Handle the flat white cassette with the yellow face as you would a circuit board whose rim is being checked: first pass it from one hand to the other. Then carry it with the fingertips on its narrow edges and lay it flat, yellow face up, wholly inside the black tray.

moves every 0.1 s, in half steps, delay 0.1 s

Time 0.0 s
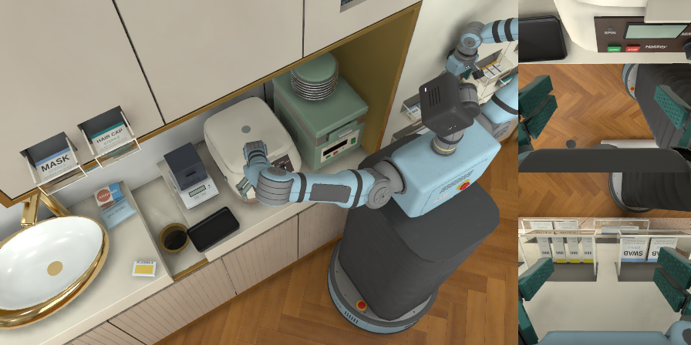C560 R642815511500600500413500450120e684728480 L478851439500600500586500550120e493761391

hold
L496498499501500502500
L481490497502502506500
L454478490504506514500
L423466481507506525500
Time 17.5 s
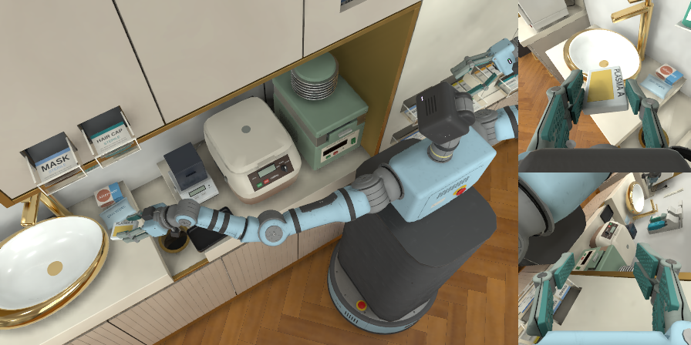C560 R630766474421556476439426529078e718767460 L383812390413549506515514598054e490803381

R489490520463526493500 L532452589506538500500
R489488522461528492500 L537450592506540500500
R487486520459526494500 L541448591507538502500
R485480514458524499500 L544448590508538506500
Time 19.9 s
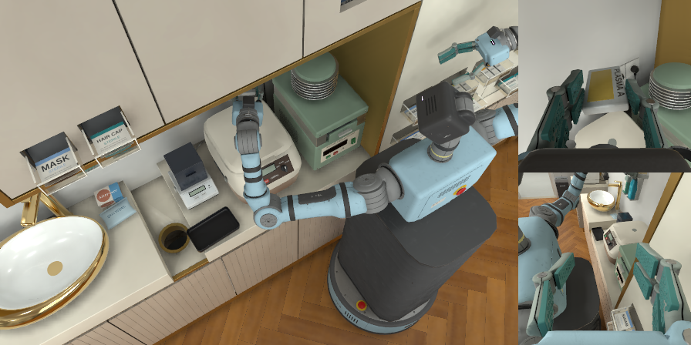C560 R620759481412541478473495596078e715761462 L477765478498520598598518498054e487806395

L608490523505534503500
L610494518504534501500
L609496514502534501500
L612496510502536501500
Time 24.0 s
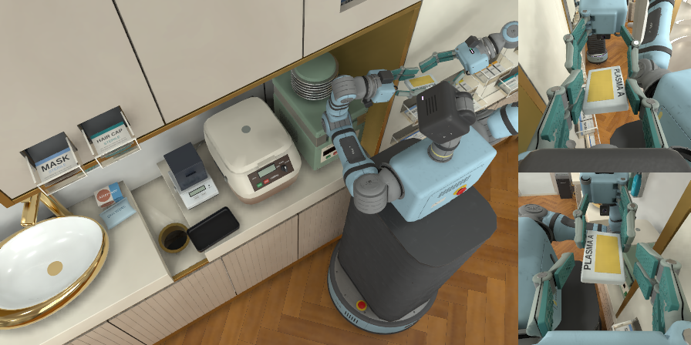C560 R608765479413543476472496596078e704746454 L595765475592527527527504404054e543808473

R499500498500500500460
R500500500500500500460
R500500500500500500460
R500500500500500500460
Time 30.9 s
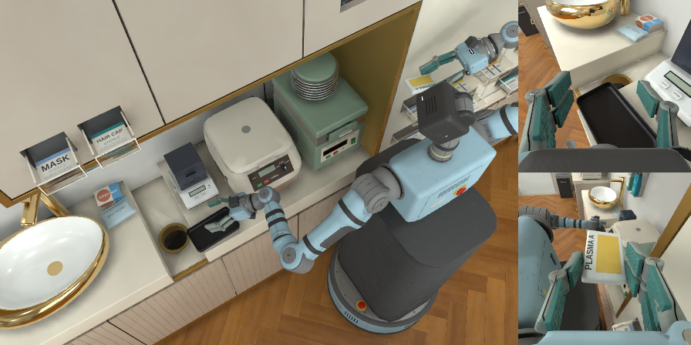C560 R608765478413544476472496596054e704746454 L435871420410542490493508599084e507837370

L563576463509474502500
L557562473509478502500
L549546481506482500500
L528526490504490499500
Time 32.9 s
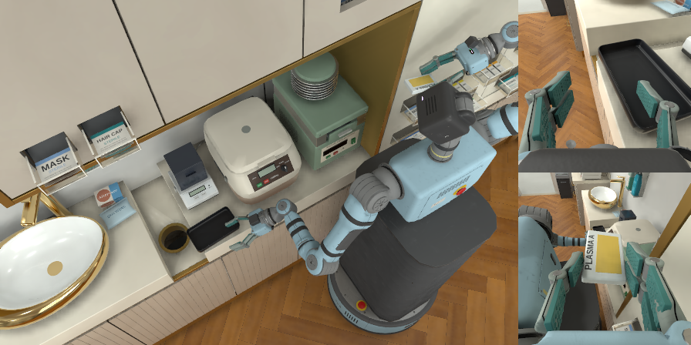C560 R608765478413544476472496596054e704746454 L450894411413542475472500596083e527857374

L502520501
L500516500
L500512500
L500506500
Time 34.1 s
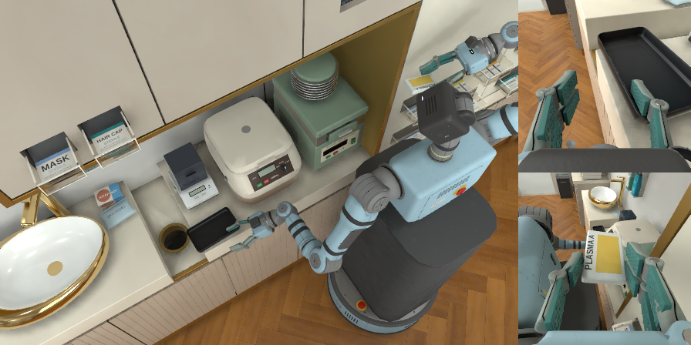C560 R608765478413544476472496596054e704746454 L450900412413542475472500596069e530859376

hold
hold
hold
L500500500500500500486
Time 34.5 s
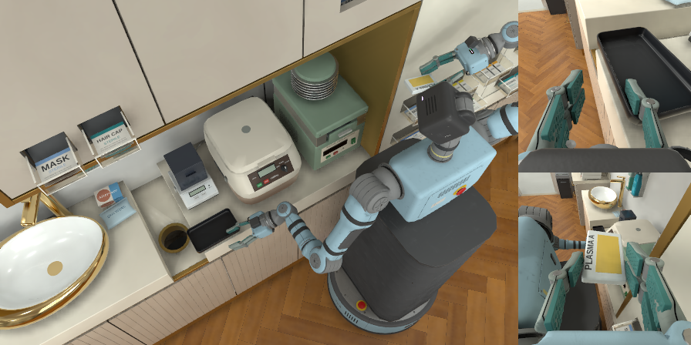C560 R608765478413544476472496596054e704746454 L450900412413542475472500596054e530859376

hold
hold
hold
L500498500500500500486
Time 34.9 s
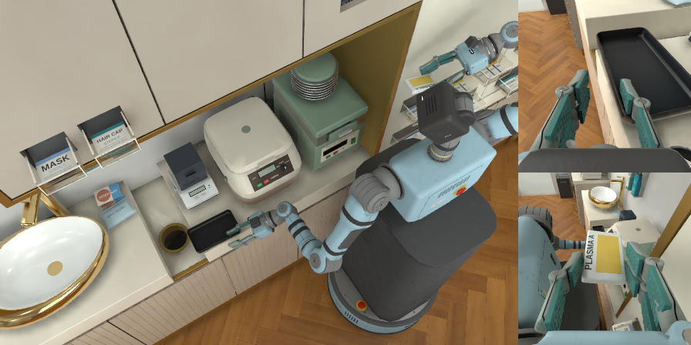C560 R608765478413544476472496596054e704746454 L450900412413542475472500596041e530859376

hold
hold
hold
L500500500500500500485
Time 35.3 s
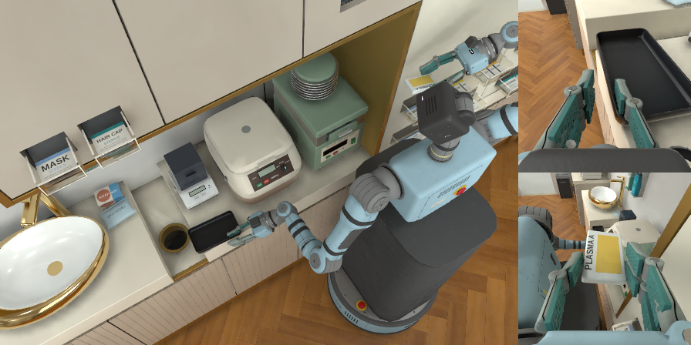C560 R608765478413544476472496596054e704746454 L450899412413542475472500596027e530859376

hold
hold
hold
L500500500500500500488
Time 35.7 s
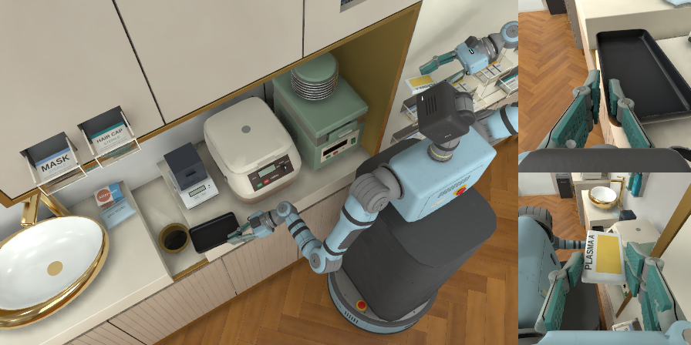C560 R608765478413544476472496596054e704746454 L450899412413542475472500596012e530859376

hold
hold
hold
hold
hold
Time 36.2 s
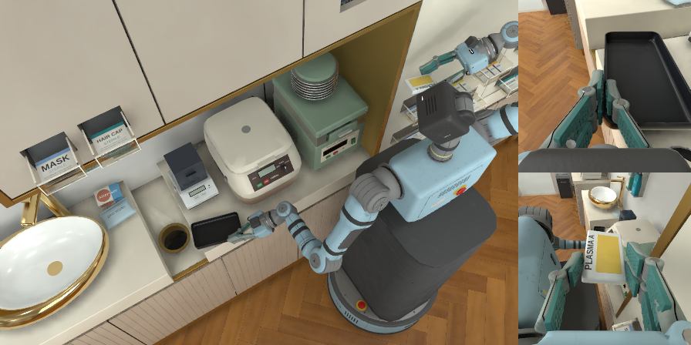C560 R608765478413544476472496596054e704746454 L450899412413542475472500596002e530859376

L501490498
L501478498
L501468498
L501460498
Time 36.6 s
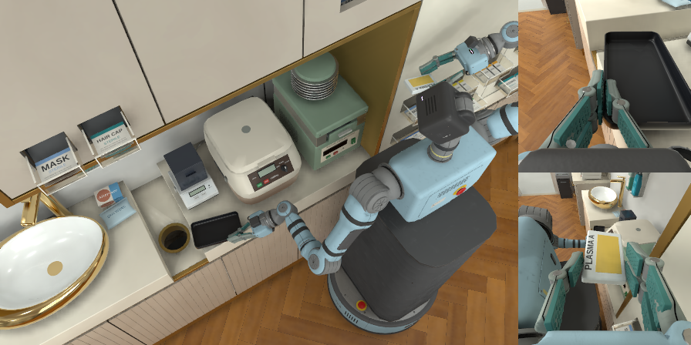C560 R608765478413544476472496596054e704746454 L450896411413543475473500596002e529858375

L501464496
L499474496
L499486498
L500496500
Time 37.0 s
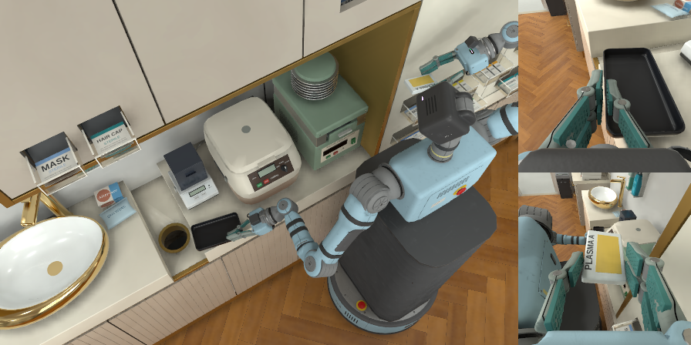C560 R608765478413544476472496596054e704746454 L450890411413543475473500596000e525854371

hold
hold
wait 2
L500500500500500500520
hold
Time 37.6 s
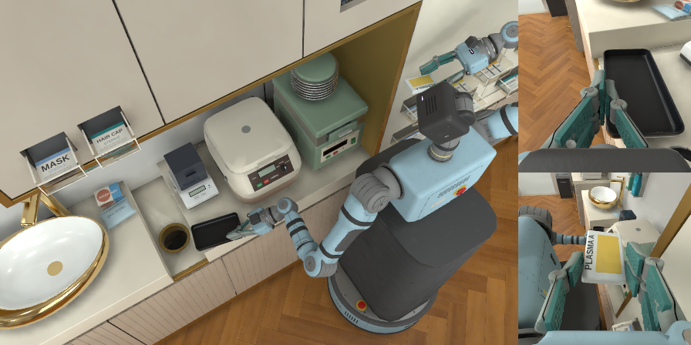C560 R608765478413544476472496596054e704746454 L450889411413542475472500596000e525854371

hold
hold
hold
L502506501500498500500
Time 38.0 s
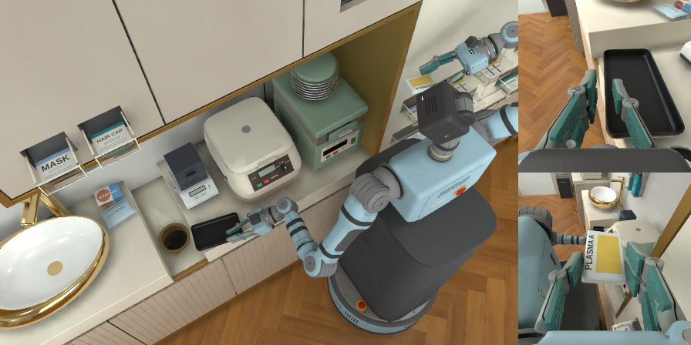C560 R608765478413544476472496596054e704746454 L450889411413542475472500596020e525854371

L503518503500496500500
L503526503500496500500
L503526503
L502522501
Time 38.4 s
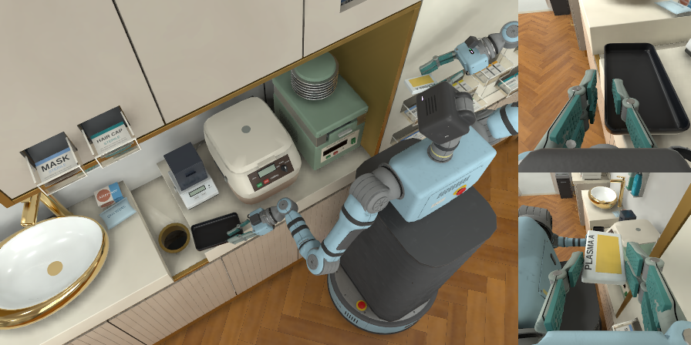C560 R608765478413544476472496596054e704746454 L451894411414542473470500595020e528857374

L502522499
L500520500
L500518500
L502510499
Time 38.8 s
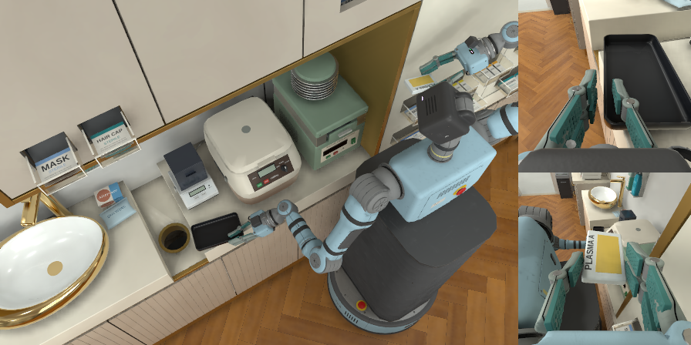C560 R608765478413544476472496596054e704746454 L451898411414542473470500595020e530859376

hold
L500500500
L500500500500500500480
L500500500
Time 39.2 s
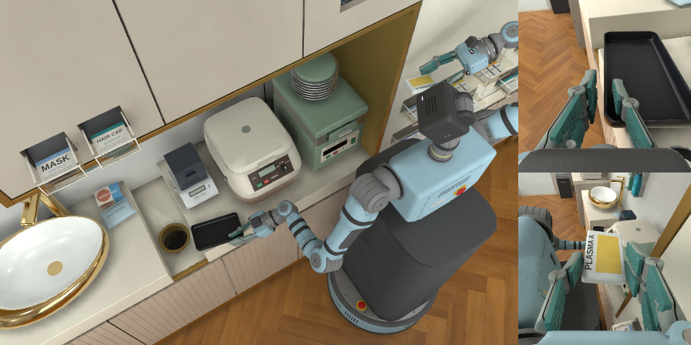C560 R608765478413544476472496596054e704746454 L451899411414542473470500595020e530860377

hold
hold
hold
hold
L499488498
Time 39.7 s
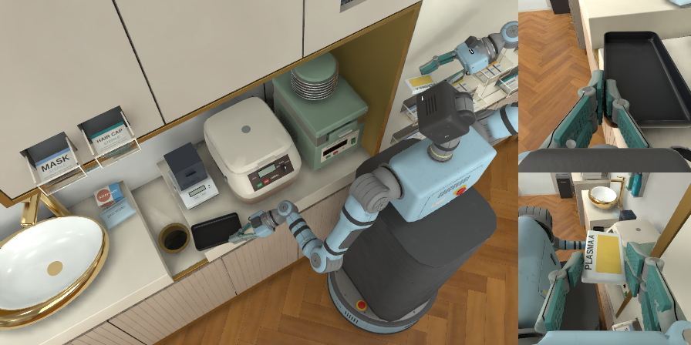C560 R608765478413544476472496596054e704746454 L451899411414542473470500595002e531860377

L501478498
L501468498
L501462498
L501464496
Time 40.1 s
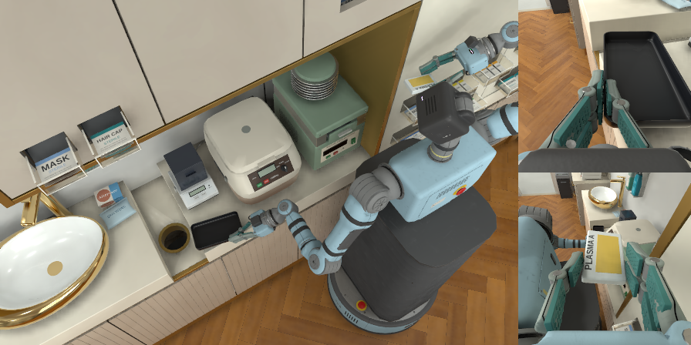C560 R608765478413544476472496596054e704746454 L451895411414543473470500595002e529858374

L501472496
L499486498
L498494501
hold
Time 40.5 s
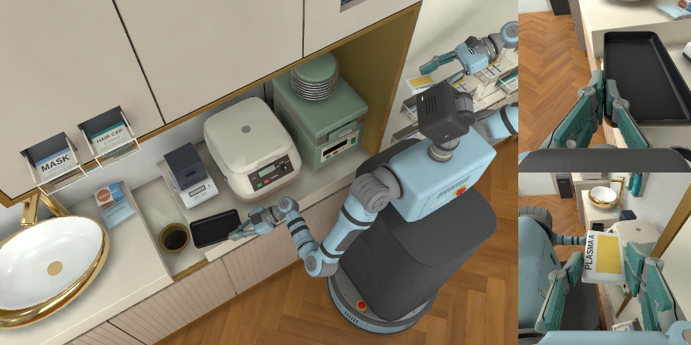C560 R608765478413544476472496596054e704746454 L452889410414543473470500595002e526855372

hold
R507514504507494496500 L491474504501498502500
R513524509513488494500 L479446508501496502500
R511520501512478499500 L471424516
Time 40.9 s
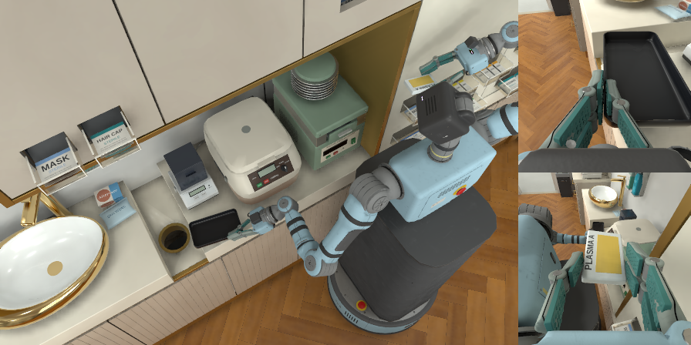C560 R608766479414545476470494595054e704746455 L451887411414542472470500595002e525855372

R506510490511472501500 L466408521501498502500
R500510485508474500500 L469402525
R495510483506478498500 L474400526499502502500
R496508486503488497500 L477400531499506502500
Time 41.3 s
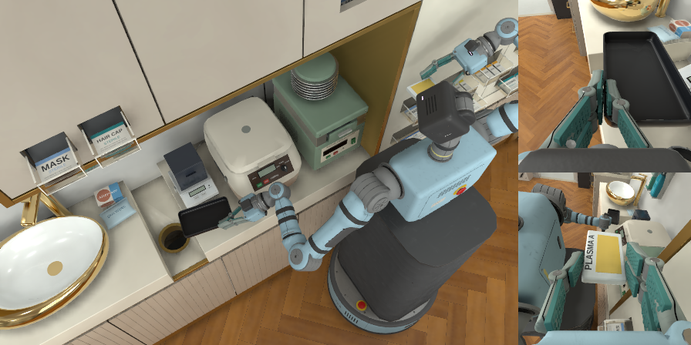C560 R610770477420548464453487587054e702744459 L445869415414543471468500595002e512846374

L480398534501508502500
L487396537501512502500
L491398537501516504500
L494398539501520504500
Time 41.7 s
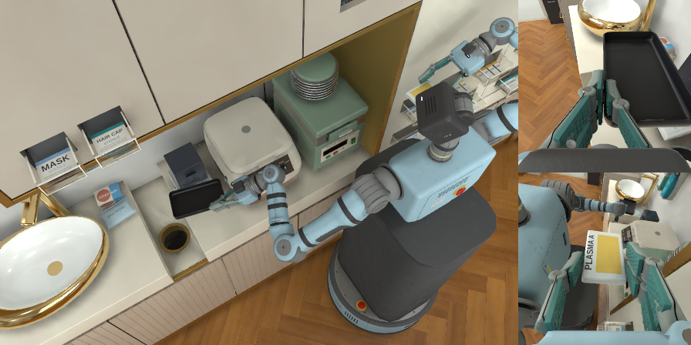C560 R609771476422549461448486584054e699741459 L441847422413543477474500597002e501835378

L498400540501522502500
L505402542501526502500
L509402543501528504500
L516404543501530504500
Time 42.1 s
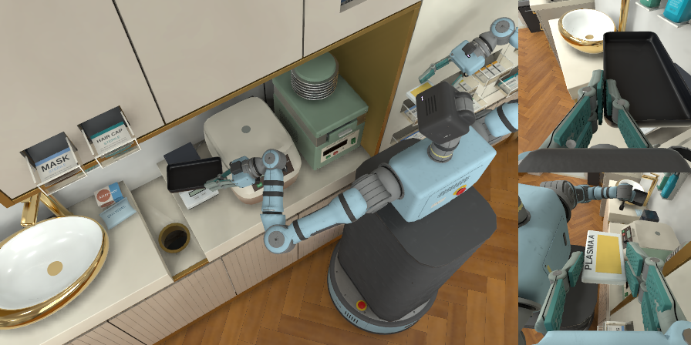C560 R609771476422549461448486584054e699742459 L441825431410543491490500600002e494823381

L522406546501534504500
L533406547501540504500
L541410547501542504500
L552416546503546503500
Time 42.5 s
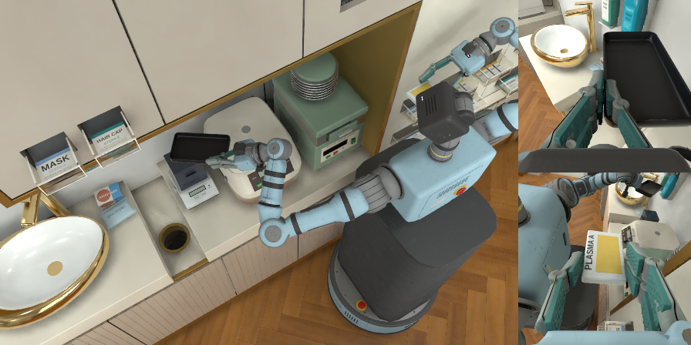C560 R609771476422549461448486584054e699742459 L446804440411543514516500599002e491814383

L557424545503546503500
L567432542502548501500
L570442539502548501500
L576452538502548501500
